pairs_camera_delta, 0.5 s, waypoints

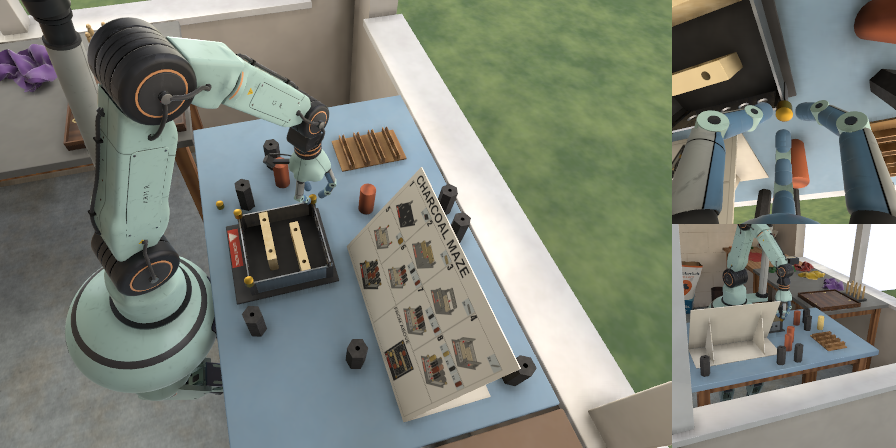R -58 -76 1045, 1 56 83, 51 -72 48, 28, tips 0 -22 146, 19 11 146, -19 10 146. Base. Camera 932, 1 -55 -84

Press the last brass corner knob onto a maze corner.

position x=-82 y=-20 z=-16 rotation rx=-1.5 ry=+5.8 rz=+11.9 grip=+3 thumb thumb_x=+0 thumb_y=-2 thumb_z=+1 index index_x=+1 index_y=+0 index_z=+0 middle middle_x=-1 middle_y=+1 middle_z=+0 | base forward=+0 left=+0 turn_left=+0.0
